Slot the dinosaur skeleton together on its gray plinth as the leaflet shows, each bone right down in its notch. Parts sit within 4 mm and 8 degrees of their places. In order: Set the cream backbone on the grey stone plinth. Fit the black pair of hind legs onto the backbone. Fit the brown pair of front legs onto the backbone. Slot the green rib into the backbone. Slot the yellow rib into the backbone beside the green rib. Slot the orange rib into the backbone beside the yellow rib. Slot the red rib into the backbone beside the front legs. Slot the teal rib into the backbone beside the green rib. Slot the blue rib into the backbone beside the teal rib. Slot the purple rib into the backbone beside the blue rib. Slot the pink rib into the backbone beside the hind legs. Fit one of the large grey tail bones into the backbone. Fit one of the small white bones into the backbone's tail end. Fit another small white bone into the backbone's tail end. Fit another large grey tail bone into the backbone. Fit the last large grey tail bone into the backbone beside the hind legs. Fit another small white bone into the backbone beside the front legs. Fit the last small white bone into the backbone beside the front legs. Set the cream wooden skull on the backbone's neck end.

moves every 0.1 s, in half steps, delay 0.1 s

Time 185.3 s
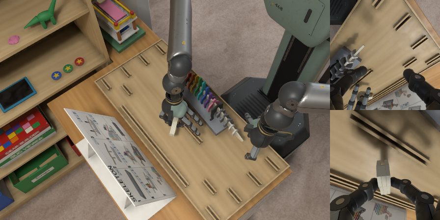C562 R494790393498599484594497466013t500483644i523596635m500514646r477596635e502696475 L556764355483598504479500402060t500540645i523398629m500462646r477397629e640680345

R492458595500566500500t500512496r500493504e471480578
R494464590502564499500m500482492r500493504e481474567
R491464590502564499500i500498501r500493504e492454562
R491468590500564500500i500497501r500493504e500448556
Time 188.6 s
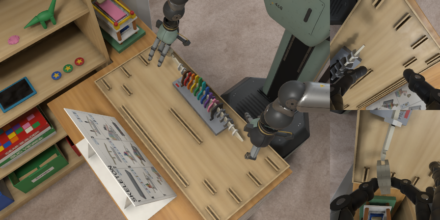C562 R486777470483598507444496417013t500483644i523578645m500514646r477578645e495679532 L556764355483598504479500402060t500540645i523398629m500462646r477397629e640680345

R509500505500532500500
R511498504500534500500e501492484
R511498504500532500500e504484479
R508498501500520500500
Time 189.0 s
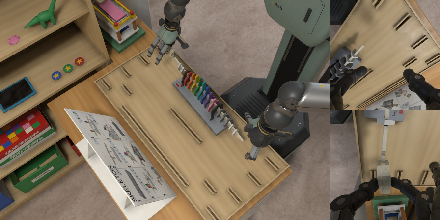C562 R488777471485598511427496432013t500483644i523578645m500514646r477578645e495678530 L556764355483598504479500402060t500540645i523398629m500462646r477397629e640680345

hold
hold
hold
hold
R504498499501506502500
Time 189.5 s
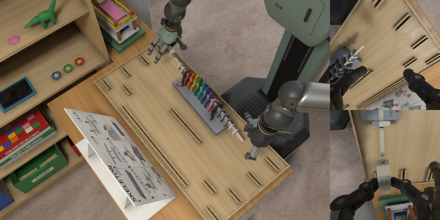C562 R489777471486598512421497439013t500483644i523578645m500514646r477578645e496677529 L556764355483598504479500402060t500540645i523398629m500462646r477397629e640680345

R508498497501512502500
R511498491
R512500486
R515500483
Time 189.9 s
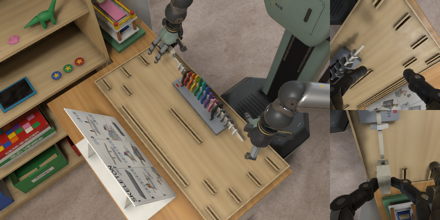C562 R490777470486598514418496443013t500483644i523578645m500514646r477578645e496677527 L556764355483598504479500402060t500540645i523398629m500462646r477397629e640680345

R515500483
R513498485
R509498488
R505502494
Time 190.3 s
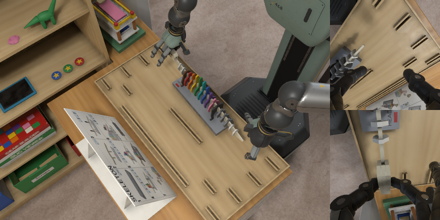C562 R493778466486598514418496443013t500483644i523578645m500514646r477578645e495676522 L556764355483598504479500402060t500540645i523398629m500462646r477397629e640680345

R504506499
R503508500
R501508502
R501508502
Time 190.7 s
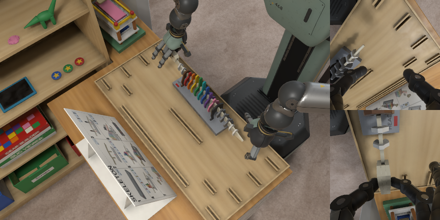C562 R493779465486598514418496443013t500483644i523578645m500514646r477578645e495677521 L556764355483598504479500402060t500540645i523398629m500462646r477397629e640680345

R502508503
R503508500
hold
R501500502
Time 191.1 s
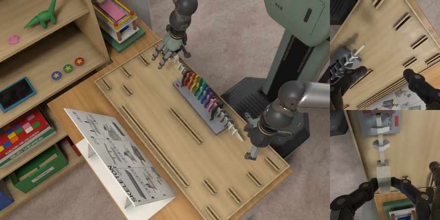C562 R493781465486598514418496443013t500483644i523578645m500514646r477578645e495678521 L556764355483598504479500402060t500540645i523398629m500462646r477397629e640680345

hold
hold
hold
R501498502497500500500t500506498m500491497
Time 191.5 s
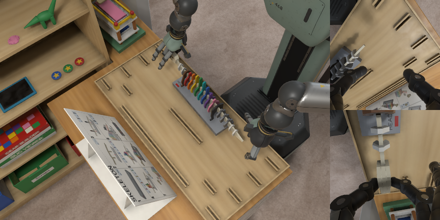C562 R493781465486598514418496443013t500483644i523578645m500514646r477578645e495678520 L556764355483598504479500402060t500540645i523398629m500462646r477397629e640680345

Rt500501500m500499500
Rt500499500m500501500
hold
Rt500499499m500500499
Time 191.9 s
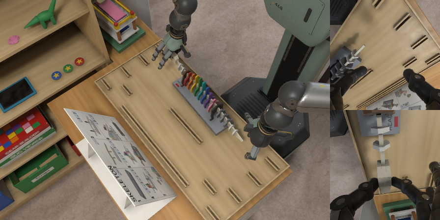C562 R493781465486598512418496443016t500482645i523578645m500516647r477578645e495678522 L556764355483598504479500402060t500540645i523398629m500462646r477397629e640680345

R501494502t500499500i500502499m500501500r500502499
R501472502t500495500i500504498m500505500r500505498e509480498
R499444498t500490500i500514492m500510500r500514493e522452499
R487416490503500500500t500488500i500516490m500512500r500515492e530436492
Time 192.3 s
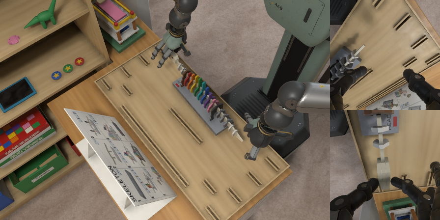C562 R493777465486598512418496443021t500480645i523580644m500518647r477581643e495677522 L556764355483598504479500402060t500540645i523398629m500462646r477397629e640680345

R473402478t500487500i500516490m500512500r500513492e536432485
R456420466t500487500i500512492m500512500r500512491e532444470
R446450459t500489500i500508493m500510500r500509493e520468457
R452480464i500504496m500507500r500507494e508490458
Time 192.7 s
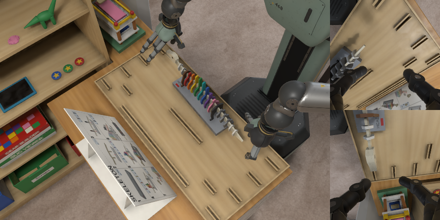C562 R486760459486598513418496443049t500466645i523599632m500532647r477597634e503663519 L556764355483598504479500402060t500540645i523398629m500462646r477397629e640680345

R467496477t500496500i500504497
R483500491498500501500
Ri500504496r500501499
R502498503
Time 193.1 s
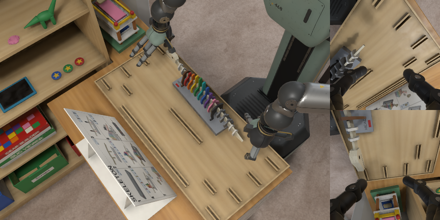C562 R479758454487598513418496443059t500461645i523602630m500537647r477602629e504662513 L556764355483598504479500402060t500540645i523398629m500462646r477397629e640680345

hold
hold
hold
hold
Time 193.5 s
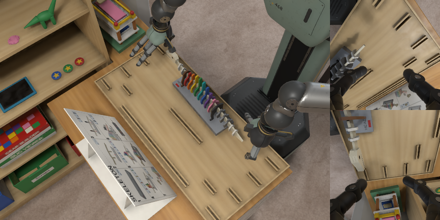C562 R480758455486598513418496443059t500461645i523602629m500537647r477602629e504662513 L556764355483598504479500402060t500540645i523398629m500462646r477397629e640680345

hold
hold
hold
hold
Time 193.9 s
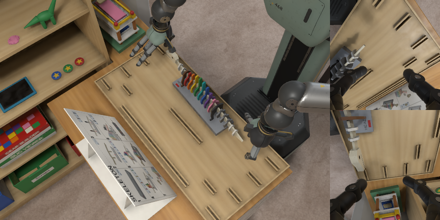C562 R480758455486598513418496443059t500461645i523603629m500537647r477602629e504662513 L556764355483598504479500402060t500540645i523398629m500462646r477397629e640680345

hold
hold
hold
hold
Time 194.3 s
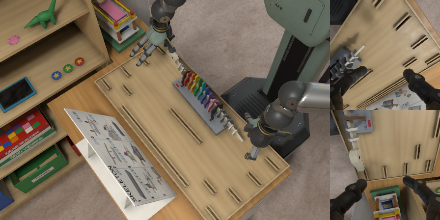C562 R480758455486598513418496443059t500461645i523603629m500537647r477602629e504662513 L556764355483598504479500402060t500540645i523398629m500462646r477397629e640680345

done
